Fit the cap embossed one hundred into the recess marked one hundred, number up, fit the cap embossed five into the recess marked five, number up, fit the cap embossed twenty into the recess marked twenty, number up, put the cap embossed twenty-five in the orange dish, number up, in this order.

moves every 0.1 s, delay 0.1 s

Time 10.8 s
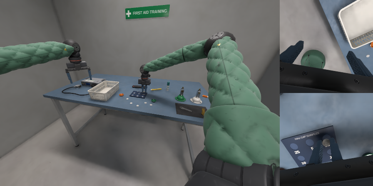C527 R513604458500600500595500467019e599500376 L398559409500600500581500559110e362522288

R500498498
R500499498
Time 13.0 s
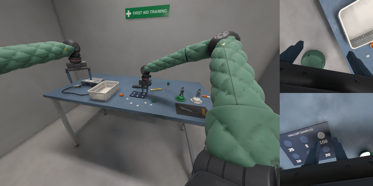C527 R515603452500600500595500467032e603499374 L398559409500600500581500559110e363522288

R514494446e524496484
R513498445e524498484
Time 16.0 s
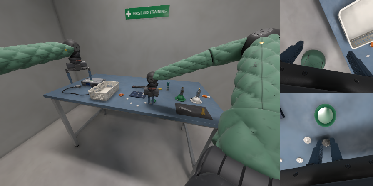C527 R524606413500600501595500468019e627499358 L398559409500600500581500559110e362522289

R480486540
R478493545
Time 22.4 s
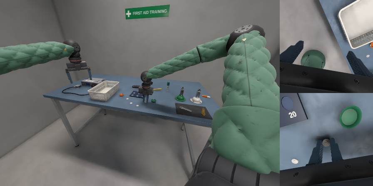C527 R514607420500600501595501468019e615495365 L398559409500600500581500559110e363522288

R491489552
R491498552
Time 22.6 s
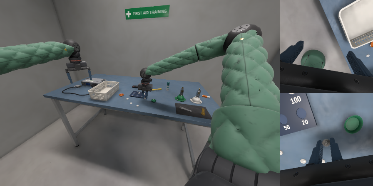C527 R512602429500600500595500468019e611495367 L398559409500600500581500559110e362522289

R493502541
R496503527
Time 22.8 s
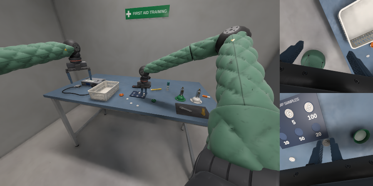C527 R511602440500600500595500468019e606496371 L398559410500600500581500559110e363522289

R499501511501500500500
R500499502
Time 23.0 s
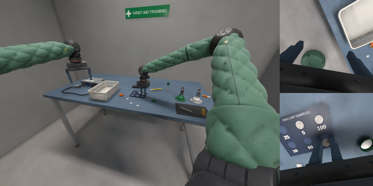C527 R510603446500600500595500467019e602497373 L398559409500600500581500559110e363522288

hold
hold
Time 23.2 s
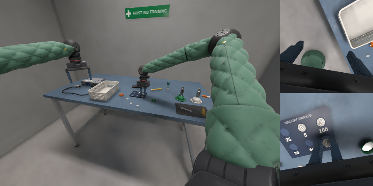C527 R510604447500600500595500467019e602497374 L398559409500600500581500559110e362522288

hold
R500498499
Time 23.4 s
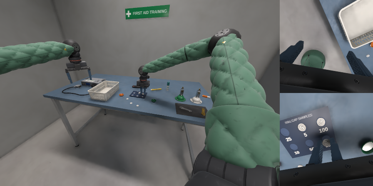C527 R509604447500600500595500468019e601497374 L398559409500600500581500559110e362522288

hold
R501497499
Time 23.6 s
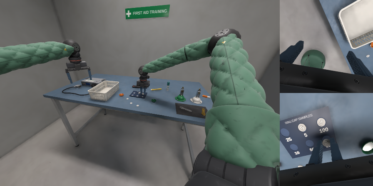C527 R510604447500600500595500467019e602497374 L398559409500600500581500559110e363522288

hold
hold
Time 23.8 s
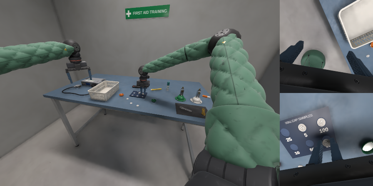C527 R510604447500600500595500467019e602497374 L398559409500600500581500559110e363522288

hold
R500502498
R500506498
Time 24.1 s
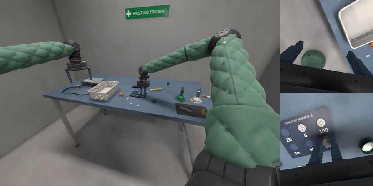C527 R510604447500600500595500467019e602497374 L398559409500600500581500559110e363522288

R500508498
R500507499
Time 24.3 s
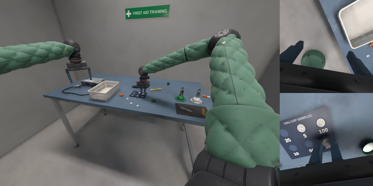C527 R510605447500600500595500467019e601498374 L398559409500600500581500559110e363522288

R500505499
R500503498
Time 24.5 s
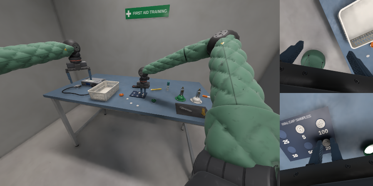C527 R510607447500600500595500467019e601498375 L398559409500600500581500559110e363522288

hold
hold
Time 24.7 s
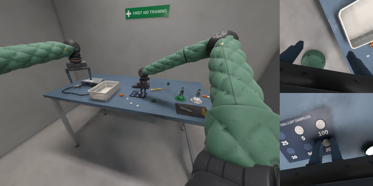C527 R510608447500600500595500467019e601499375 L398559409500600500581500559110e363522288

hold
hold
R500498499500500500510
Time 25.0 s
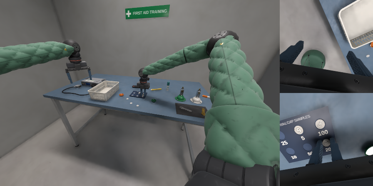C527 R510608447500600500595500467019e601499375 L398559409500600500581500559110e363522288

R500498499500500500507
hold
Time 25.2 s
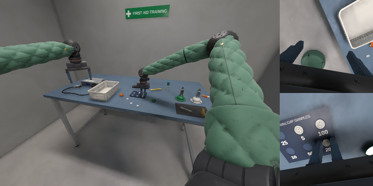C527 R510608447500600500595500467028e601499375 L398559409500600500581500559110e363522288

hold
hold
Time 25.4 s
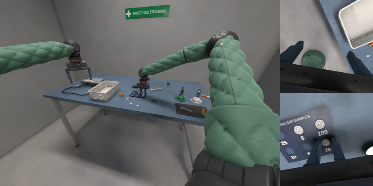C527 R510608447500600500595500467026e601499375 L398559409500600500581500559110e363522288

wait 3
R497490498
R492483496500500500506
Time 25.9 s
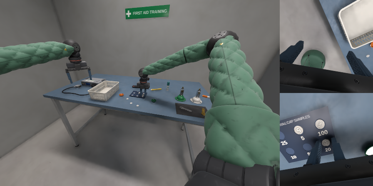C527 R510608447500600500595500467026e601499375 L398559409500600500581500559110e363522288

R476481490
R461484485
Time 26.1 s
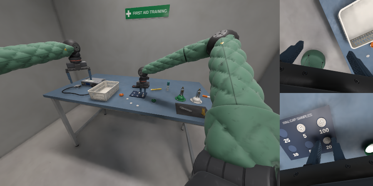C527 R508605447500600500595500467026e600497374 L398559409500600500581500559110e362522288

R450489482
R447496481 L499499498
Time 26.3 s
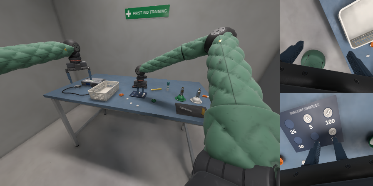C527 R500602444500600500595500467032e595495375 L398559409500600500581500559110e362522288

R449502481e456503516
R453506482e463512518
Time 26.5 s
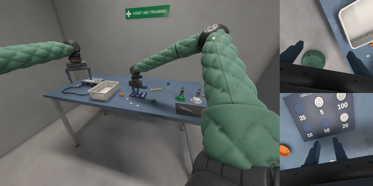C527 R490601441500600500595500467032e587492377 L398559409500600500581500559110e363522288

R467508487e471514516 L501498499
R479508491
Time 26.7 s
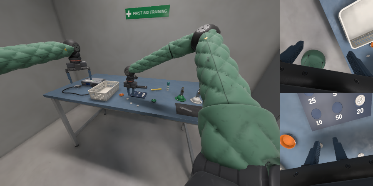C527 R480603437500600500595500467032e581493379 L398559409500600500581500559110e363522288

R490503496
R496500497 L500498498
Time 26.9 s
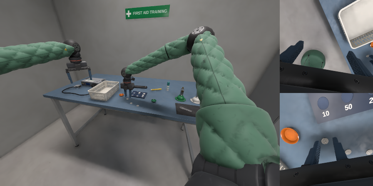C527 R475605435500600500595500468032e577494381 L399559409500600500581500559110e363522288

hold
hold
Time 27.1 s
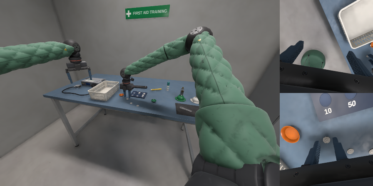C527 R474606435500600500595500468032e576494381 L398559409500600500581500559110e363522288

R501503499 L500499498
R501509499
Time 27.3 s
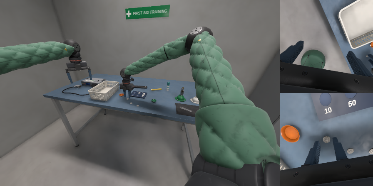C527 R474606435500600500595500468032e576494381 L398559409500600500581500559110e363522288

R501510498
R500507498
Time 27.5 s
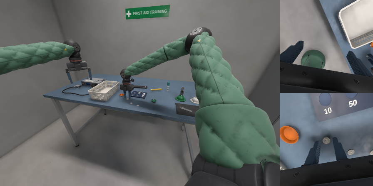C527 R474608435500600500595500467032e575495382 L399559409500600500581500559110e363522288

R500503498
hold
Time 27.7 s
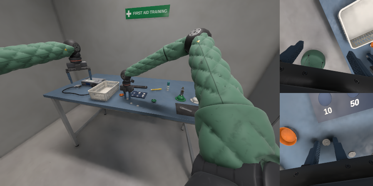C527 R474610435500600500595500467032e575496382 L399559409500600500581500559110e363522288

hold
R500498499500500500484
hold
